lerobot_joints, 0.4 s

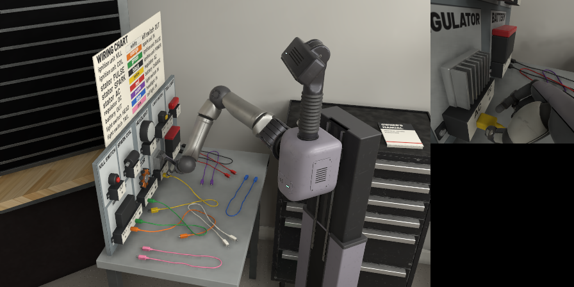R joints 137 64 -6 109 47 75 24, 368 -525 71, 49 -46 -74, -68 -73 0, 13, tips 10 22 103, 13 57 106, 5 38 53, -9 36 47. Torso joints 790. Base. Camera 836 1043 1122, -35 -80 -49, -91 40 -1
{"j1.pos": 136.8, "j2.pos": 64.4, "j3.pos": -6.1, "j4.pos": 108.9, "j5.pos": 46.7, "j6.pos": 74.5, "j7.pos": 23.9, "grip.pos": 16, "thumb_x.pos": 9.8, "thumb_y.pos": 21.7, "thumb_z.pos": 103.3, "index_x.pos": 12.8, "index_y.pos": 56.6, "index_z.pos": 105.6, "middle_x.pos": 5.5, "middle_y.pos": 37.6, "middle_z.pos": 53.1, "ring_x.pos": -8.8, "ring_y.pos": 35.6, "ring_z.pos": 46.9, "t1.pos": 789.6, "forward.pos": 0.0, "left.pos": 0.0, "turn_left.pos": 0.0}

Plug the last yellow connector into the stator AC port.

{"j1.pos": 142.8, "j2.pos": 61.7, "j3.pos": -10.8, "j4.pos": 125.2, "j5.pos": 33.3, "j6.pos": 80.0, "j7.pos": 30.6, "grip.pos": 26, "thumb_x.pos": 11.8, "thumb_y.pos": 15.7, "thumb_z.pos": 104.3, "index_x.pos": 12.8, "index_y.pos": 63.0, "index_z.pos": 104.8, "middle_x.pos": 5.5, "middle_y.pos": 36.2, "middle_z.pos": 60.9, "ring_x.pos": -8.8, "ring_y.pos": 33.9, "ring_z.pos": 55.1, "t1.pos": 790.1, "forward.pos": 0.0, "left.pos": 0.0, "turn_left.pos": 0.0}
